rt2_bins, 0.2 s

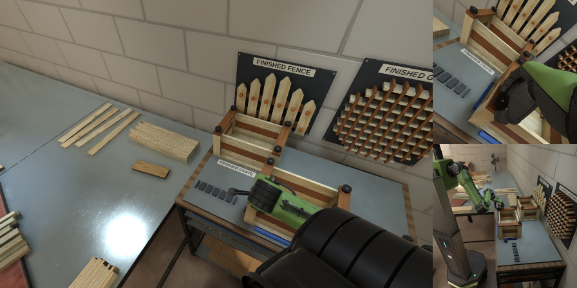R 324 -363 1042, 1 1 -100, 57 -82 0, 42, tips 15 18 125, 23 75 125, 6 75 125, -10 42 63. Base. Head -35 47. Camera 115 -46 1686, 56 -39 -73, -58 -82 0

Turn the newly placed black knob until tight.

0 129 125 128 123 124 152 146 128 129 128 128 128 128 128 128 128 128 127 129 128 128 128 128 128
